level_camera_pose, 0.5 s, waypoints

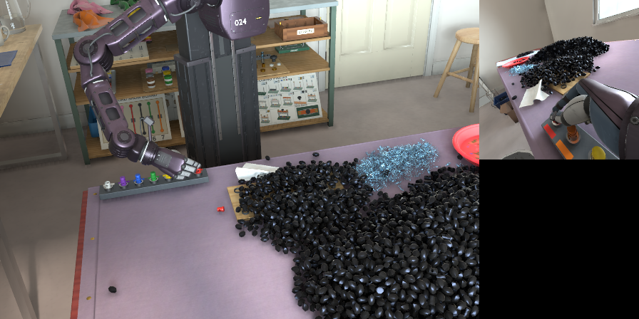R -163 681 1192, 60 59 54, 67 0 -74, 0, tips 12 32 105, 14 45 106, 5 37 60, -8 34 54, -18 33 48. Base. Camera 733, -3 49 87, 100 7 0
R459670548560559554567500426000t500500500i500500500m500500500r500500500l500500500 B500500500

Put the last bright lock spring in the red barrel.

R459671548560559554567500426000t500499500i500501500
